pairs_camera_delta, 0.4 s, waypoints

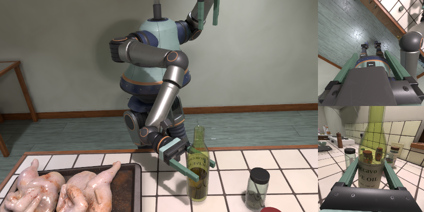R 123 178 683, 68 35 -64, -73 37 -57, 62. L 190 -316 947, 5 87 49, -73 37 -58, 80. Camera 1539, -6 -87 -49

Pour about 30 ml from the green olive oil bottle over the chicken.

R: position x=-34 y=-48 z=-30 rotation rx=+2.3 ry=+7.3 rz=-4.5 grip=-10 | L: position x=+0 y=+0 z=+1 rotation rx=-0.1 ry=+0.0 rz=+0.0
